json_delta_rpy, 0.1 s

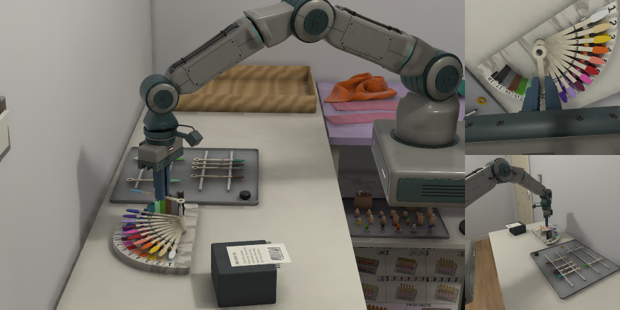R 665 283 105, 0 0 -100, 39 92 0, 7. Base. Camera 433 1792 806, 5 -93 -37, -100 -5 0

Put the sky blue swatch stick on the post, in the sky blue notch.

{"arm": {"position": {"x": 0.9, "y": 0.4, "z": -4.1}, "grip": 0.00}}
